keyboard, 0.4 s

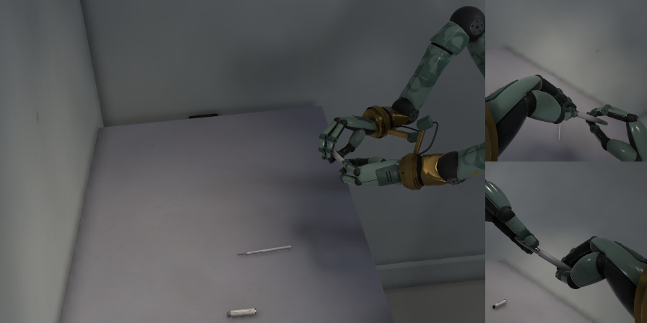R 107 787 1351, -61 59 -53, -63 -76 -13, 0, tips 14 35 102, 18 45 104, 4 45 104. L 137 771 1292, -46 24 85, 86 -10 50, 0, tips 14 -35 104, 18 -43 105, 4 -48 107. Camera 1022, -4 50 86, 100 8 0

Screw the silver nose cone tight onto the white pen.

R> z19 thumb -1 -9 0 index 0 9 1 middle 0 11 1
